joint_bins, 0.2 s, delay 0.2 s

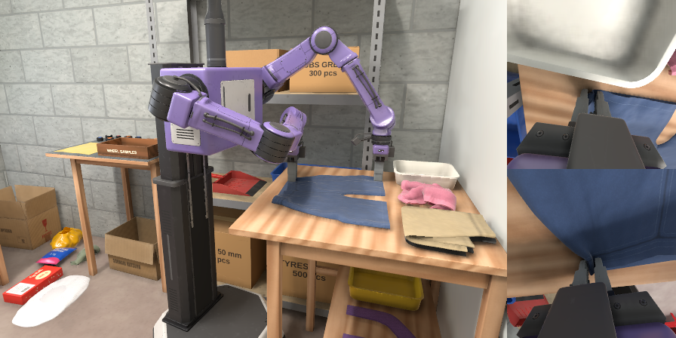R joints 66 -14 86 95 -75 -115 135, 239 178 15, 0 0 -100, 21 -98 0, 15. L joints 130 7 -6 96 10 -38 12, 514 321 15, 1 0 -100, 20 -98 0, 16. Torso joints 708. Base. Camera 701 -942 393, -47 84 -28, 88 48 -1

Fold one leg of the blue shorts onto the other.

128 128 128 128 128 128 128 42 128 128 128 128 128 128 128 43 128 128 128 128
